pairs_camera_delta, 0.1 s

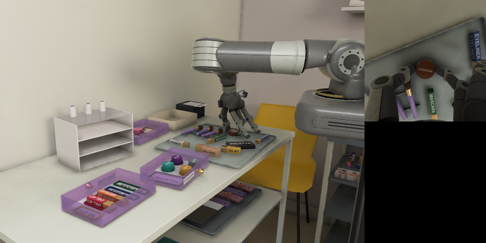R 230 34 1511, 14 93 33, 54 20 -81, 50, tips 0 -38 176, 30 121 160, 0 35 178, -30 121 161. Base. Camera 460, 1 -96 -26

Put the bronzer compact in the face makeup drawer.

position x=+0 y=+1 z=+0 grip=-10 thumb thumb_x=+0 thumb_y=+3 thumb_z=+0 index index_x=+0 index_y=+4 index_z=-4 middle middle_x=+0 middle_y=-3 middle_z=+0 ring ring_x=+0 ring_y=+4 ring_z=-4 | base forward=+0 left=+0 turn_left=+0.0
